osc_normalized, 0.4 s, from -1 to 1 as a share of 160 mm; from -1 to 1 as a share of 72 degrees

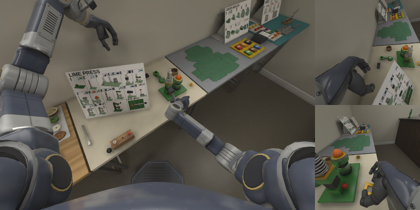R 553 -138 54, 63 20 -75, 31 -95 1, 32, tips 16 14 108, 16 80 109, 6 44 74, -10 40 66, -22 39 60. L 662 231 367, -15 -19 -97, -93 36 8, 42, tips 15 -19 124, 24 -75 125, 6 -75 125, -10 -41 66, -22 -39 60. Base. Head 0 58. Camera 103 1 700, 53 0 -85, 0 -100 0

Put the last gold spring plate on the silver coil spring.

[-0.005, 0.002, -0.037, 0.003, -0.004, -0.018, 0.32, 0.000, 0.000, 0.000, 0.000, 0.000, 0.000, 0.000, 0.000, 0.000, 0.000, 0.000, 0.000, 0.000, 0.000, 0.000, -0.001, 0.002, 0.000, 0.000, 0.000, 0.000, 0.13, 0.000, 0.000, 0.000, 0.000, 0.000, 0.000, 0.000, 0.000, 0.000, 0.000, 0.000, 0.000, 0.000, 0.000, 0.000, 0.000, 0.000, 0.000, 0.000, 0.000]
